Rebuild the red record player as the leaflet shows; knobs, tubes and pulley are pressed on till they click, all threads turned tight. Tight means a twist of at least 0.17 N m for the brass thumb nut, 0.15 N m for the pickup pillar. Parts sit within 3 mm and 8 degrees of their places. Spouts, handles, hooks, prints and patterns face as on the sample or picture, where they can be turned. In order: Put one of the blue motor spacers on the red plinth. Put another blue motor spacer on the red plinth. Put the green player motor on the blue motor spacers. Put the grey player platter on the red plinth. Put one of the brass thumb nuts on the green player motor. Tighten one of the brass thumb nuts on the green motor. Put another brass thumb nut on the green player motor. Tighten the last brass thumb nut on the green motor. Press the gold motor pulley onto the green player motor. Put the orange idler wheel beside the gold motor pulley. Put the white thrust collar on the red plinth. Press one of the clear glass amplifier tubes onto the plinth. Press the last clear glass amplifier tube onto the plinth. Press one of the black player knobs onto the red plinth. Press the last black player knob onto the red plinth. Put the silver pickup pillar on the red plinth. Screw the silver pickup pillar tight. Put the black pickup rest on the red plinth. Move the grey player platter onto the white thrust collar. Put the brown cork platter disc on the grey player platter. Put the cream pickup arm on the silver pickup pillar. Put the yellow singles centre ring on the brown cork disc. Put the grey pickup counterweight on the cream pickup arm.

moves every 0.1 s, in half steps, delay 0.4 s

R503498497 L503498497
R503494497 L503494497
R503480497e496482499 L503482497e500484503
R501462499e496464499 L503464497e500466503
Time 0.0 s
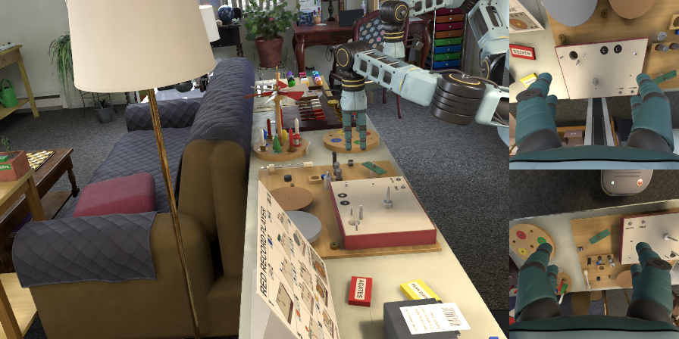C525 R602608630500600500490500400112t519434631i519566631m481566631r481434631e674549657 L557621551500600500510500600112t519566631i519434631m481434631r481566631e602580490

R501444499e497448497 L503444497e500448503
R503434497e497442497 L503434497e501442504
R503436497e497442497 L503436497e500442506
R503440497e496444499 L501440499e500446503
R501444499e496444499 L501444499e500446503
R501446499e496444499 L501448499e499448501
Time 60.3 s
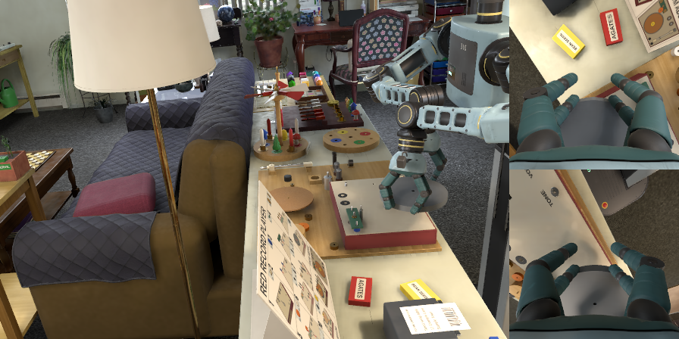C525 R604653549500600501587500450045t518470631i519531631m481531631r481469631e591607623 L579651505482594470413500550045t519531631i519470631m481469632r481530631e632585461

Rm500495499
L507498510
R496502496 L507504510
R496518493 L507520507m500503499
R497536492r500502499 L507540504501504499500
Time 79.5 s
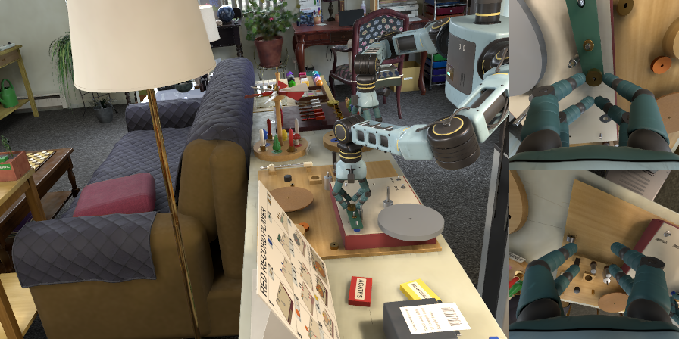C525 R582647636500600500534500406045t518470631i519531631m481530631r481469631e617593704 L554669547501600501401501511023t519519630i519480631m481492627r481508627e600603486

L487500479500346500500t500501501m500490503r500509503
L492500476500348500500t500497501i500504501m500498503r500501503
L497498475499348501500m500501502r500499502
L501498476499354501500t500495500i500505500e513510493
L502502483499394501500t500498499i500504498m500502499r500497499
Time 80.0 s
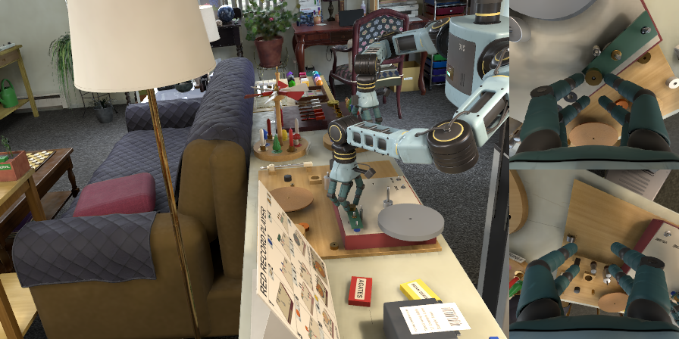C525 R582647636500600500534500406045t518470631i519531631m481530631r481469631e617593704 L550669546500600500431500428026t519521630i519479631m481486628r481514629e601606488

L503504491500448500500t500494497i500511495m500508496r500491496
L501504504500526500500t500490496i500517493m500515494r500485493
L500502514500588500500t500490496i500517493m500514494r500485493
L502500521500630500500t500490496i500517493
L506500523500648500500t500488496i500519493m500508497r500492497
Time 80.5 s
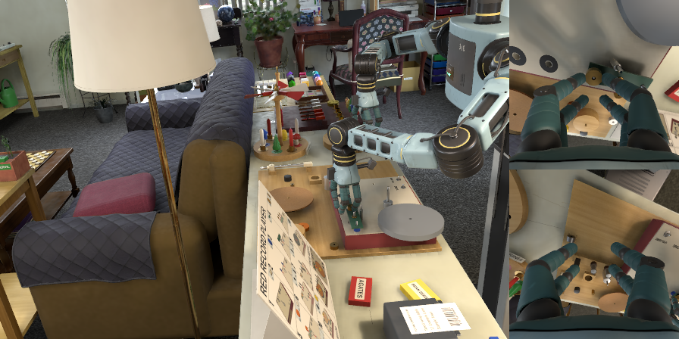C525 R582647636500600500534500406045t518470631i519531631m481530631r481469631e617593704 L549669541500600500529500404020t519518631i519482631m481485631r481515631e603609487

L512500522500652500500
L515500520501652501500
L520500517500652500500
L523500511500654500500t500489496i500517493m500507497r500493497
L527500507500654500500t500490497i500516494m500505497r500494497
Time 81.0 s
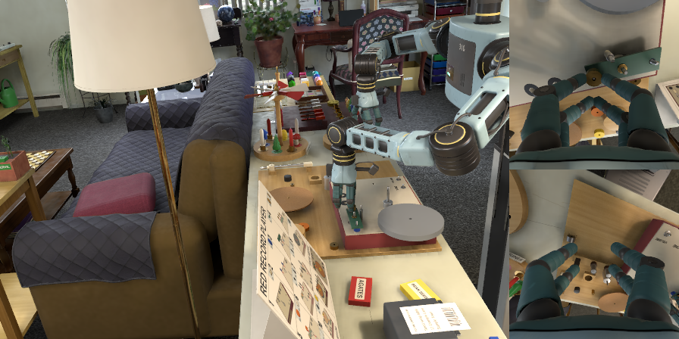C525 R582647636500600500534500406045t518470631i519531631m481530631r481469631e617593704 L549669544500600500464500407017t519516630i519483630m481494627r481506627e601608488

L526500502501646499500t500491497i500515495m500504498r500495498
L520500500501606499500r500496498
Li500514495m500503498r500497498
Lt500492498i500513496m500503499r500497499
hold
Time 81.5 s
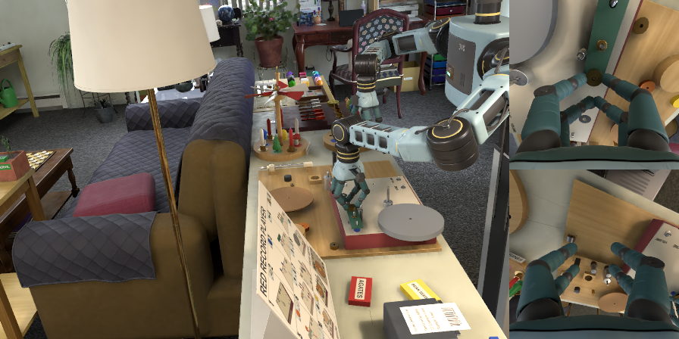C525 R582647636500600500534500406045t518470631i519531631m481530631r481469631e617593704 L553669547500600500401500487017t519516630i519483631m481494628r481506627e600605487

Lm500503499r500497499
Li500512496m500502499r500498499
L501500499t500496499i500506498m500501500r500499500
L501498499t500500499i500500499m500500499r500500499
L497496500500474500500t500502500i500498500m500498500r500502500
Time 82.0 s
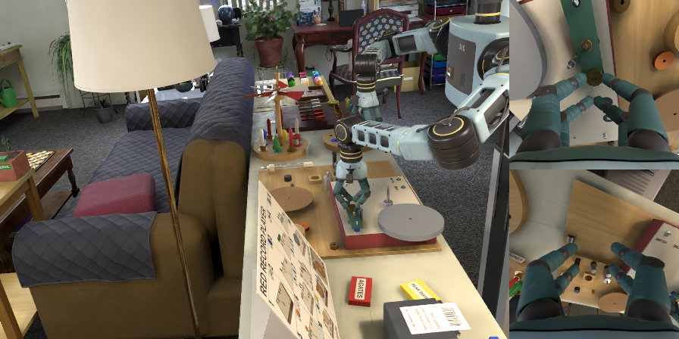C525 R582647636500600500534500406045t518470631i519531631m481530631r481469631e617593704 L555669547501600500403500523018t519517631i519483631m481493628r481506628e600603486

L490496499500428500500t500504500i500496500m500496500r500504500
L483496498500386500500t500504500i500496500m500496500r500504500
L480498495499360501500t500502500i500497500m500495501r500505501e499510510
L480498492499350501500i500499500m500492502r500508502e500510508
L483500486499348501500m500492502r500509502
L484498482500346500500m500493502r500508502
L488500478500346500500m500495501
L495498476500346500500t500496500i500505500m500502501r500498501
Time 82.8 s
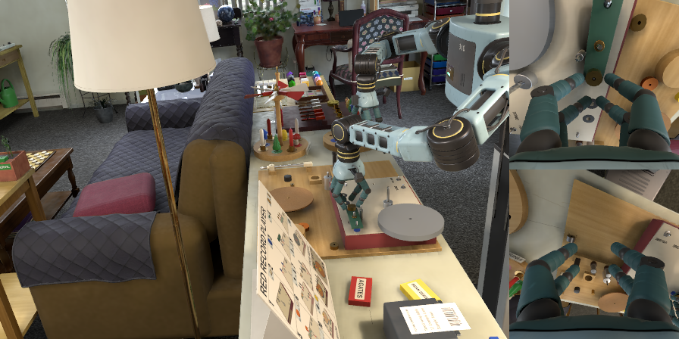C525 R582647636500600500534500406045t518470631i519531631m481530631r481469631e617593704 L553669547500600501404501473027t519522631i519478631m481488628r481511628e600605487

L499498475499348501500m500503501r500497501
L504500479499374501500t500496500i500505500
L504504487500418500500t500499500i500503499m500501500r500499500
L501504499500488500500t500495498i500510496m500508497r500492497
L499504510500558500500t500490496i500517493m500515493r500485493
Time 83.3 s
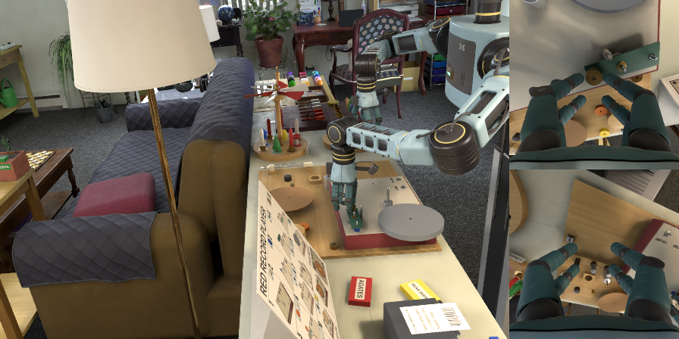C525 R582647636500600500534500406045t518470631i519531631m481530631r481469631e617593704 L549669544500600500477500403025t519521631i519479631m481480630r481519630e602607488

L500502517501612501500t500489495i500519492m500516492r500484492
L502502521501640501500t500488496i500519493m500512495r500488495
L507500521501650501500
L513500521500652500500
L516500518500654500500
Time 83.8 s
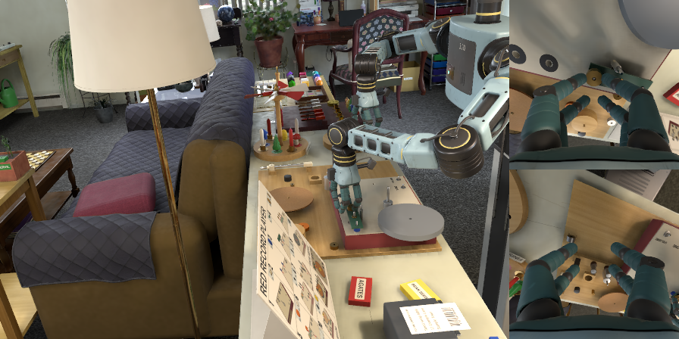C525 R582647636500600500534500406045t518470631i519531631m481530631r481469631e617593704 L550669541500600500527500404019t519517630i519482631m481486630r481513630e603609487

L522500515500654500500
L524500509500654500500
L526500505501654501500e497478489
L521500501500628500500t500494498i500509497m500503499r500497499
L516498498500582500500t500499500i500499500m500500499r500500499
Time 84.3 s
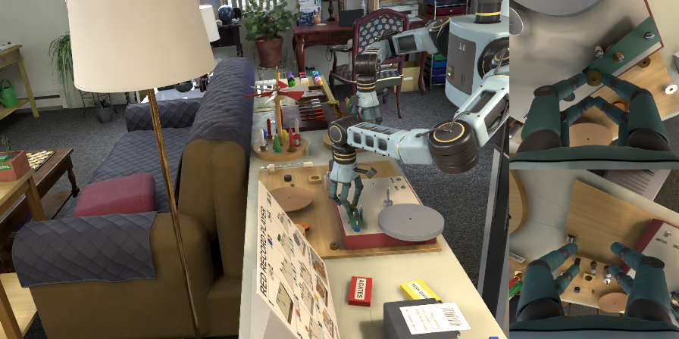C525 R582647636500600500534500406045t518470631i519531631m481530631r481469631e617593704 L551669546500600500429500430017t519516630i519483631m481494627r481506627e601606488

L504496499500512500500t500502500i500498500m500498500r500502500
L492496500500440500500t500504500i500496500m500496500r500504500
L484498499500388500500
L480498495500360500500
L480498492500350500500m500493502r500507502
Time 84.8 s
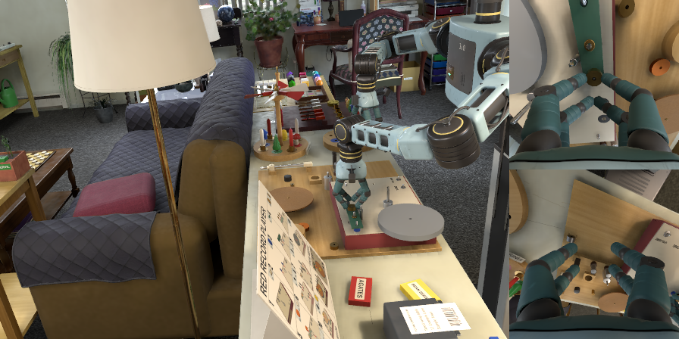C525 R582647636500600500534500406045t518470631i519531631m481530631r481469631e617593704 L555669547500600500402500518018t519517630i519482631m481493627r481506627e600603486

L481498488501348501500m500492503r500509503
L484500482500346500500m500491503r500509503
L490500476500346500500t500501501r500507502
L495500476500346500500t500497500i500504500m500501501r500499501
L499500475499348501500t500496500m500503501r500497501
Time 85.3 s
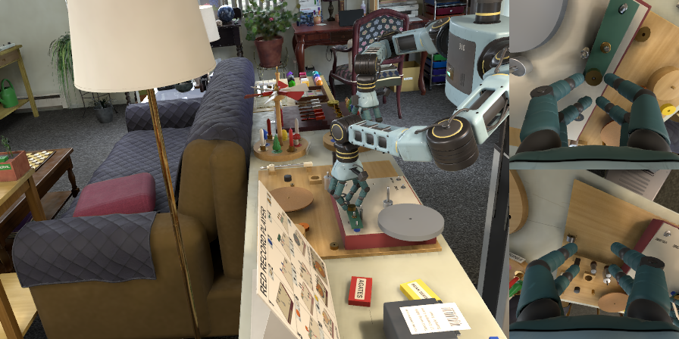C525 R582647636500600500534500406045t518470631i519531631m481530631r481469631e617593704 L552668547500600500411500454026t519521630i519479631m481489628r481511628e600605488

L502500480499374501500t499496500i500504500e510508493
L503502486500418500500t499500500i500501500m500501500r500499500
L501504499500486500500t500496498i500509497m500507497r500493497
L500502508500558500500t500491496i500516494m500514494r500486494
L502502518500612500500t500489496i500519492m500516493r500484493
